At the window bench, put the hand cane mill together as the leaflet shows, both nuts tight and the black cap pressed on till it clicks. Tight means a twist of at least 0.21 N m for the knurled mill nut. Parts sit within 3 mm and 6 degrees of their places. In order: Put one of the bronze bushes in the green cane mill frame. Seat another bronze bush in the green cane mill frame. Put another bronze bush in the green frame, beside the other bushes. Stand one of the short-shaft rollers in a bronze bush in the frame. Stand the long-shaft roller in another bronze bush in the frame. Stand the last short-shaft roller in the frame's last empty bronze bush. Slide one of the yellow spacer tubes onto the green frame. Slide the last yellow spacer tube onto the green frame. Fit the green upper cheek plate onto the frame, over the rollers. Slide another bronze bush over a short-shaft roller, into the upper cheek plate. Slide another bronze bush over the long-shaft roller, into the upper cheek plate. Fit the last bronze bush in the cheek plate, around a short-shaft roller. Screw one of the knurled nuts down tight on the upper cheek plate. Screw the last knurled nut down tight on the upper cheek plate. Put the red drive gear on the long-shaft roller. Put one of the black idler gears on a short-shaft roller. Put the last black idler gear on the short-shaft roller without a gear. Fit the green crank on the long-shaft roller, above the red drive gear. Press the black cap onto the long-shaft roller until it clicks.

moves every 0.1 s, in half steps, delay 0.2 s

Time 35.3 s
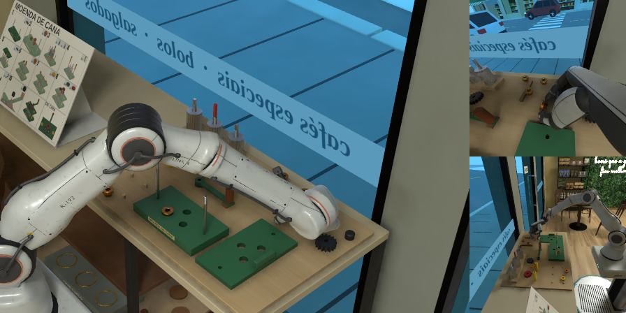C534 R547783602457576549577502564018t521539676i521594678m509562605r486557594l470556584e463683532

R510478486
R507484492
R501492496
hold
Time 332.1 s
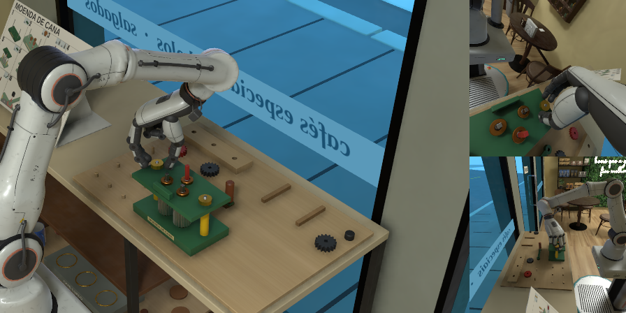C534 R466754614500600499403500524036t521538677i533595678m509595678r486557593l470555585e425662545

R499500496500498500500t500504500i500494500m500495500
R499498498t500499500i500494500m500495500
Rt501501500i500498500m500499500
Rt501510497i499495498m500497498r499500499l500500499
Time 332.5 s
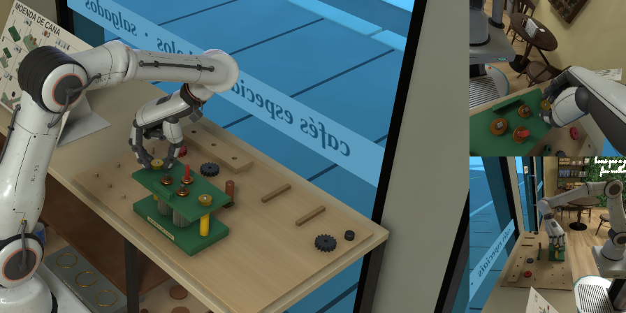C534 R466754614500600499403500524025t521543677i534588679m509589678r486557593l470555585e426662545

R501500498500506500500t502521494i499492496m500493496r499500496l500500496
R501498498500532500500t503526491i498488495m499489495l501500496
R499498498500560500500i498488496r500500496l501501496
R497496497502582501500t503524493r500501496l501501496
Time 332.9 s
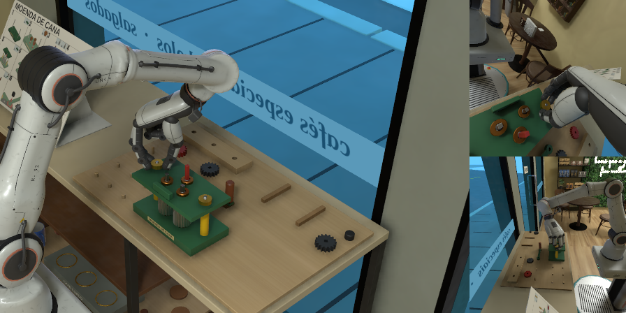C534 R466755614500600498404500528021t521544676i534586678m509587677r486557591l470555582e426662545

R497496497502596499500i498487496r500501496
R497496497503600497500r500501496l501501497
R497498497503596497500r500501496l500501497
R497498497503588497500
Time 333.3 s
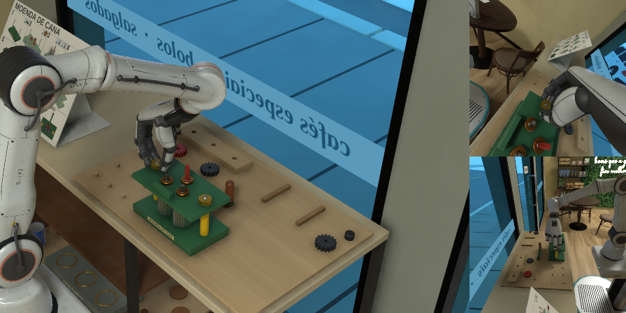C534 R466755614498600497438501579020t521545676i534586678m508587677r486557586l470557578e416657534

R497498497503578497500i497489496r500501496l500501497
R498498499501570496500
R498498499501564496500
R499498498501554496500r499502499l500501499
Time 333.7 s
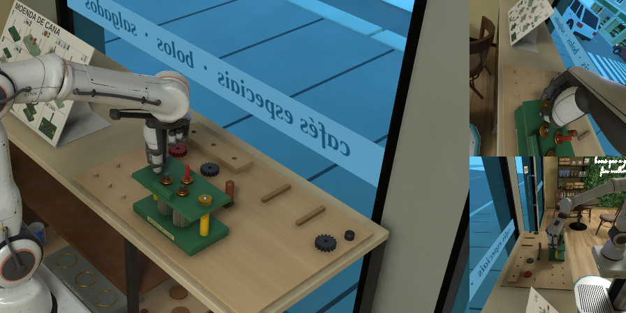C534 R466755614498600498497502600020t520545676i534586678m508587677r486558582l469558574e399655521

R499498498501548496500
R498498499501542496500
R498498499501540498500i497487496r500502499
R498498499501538498500
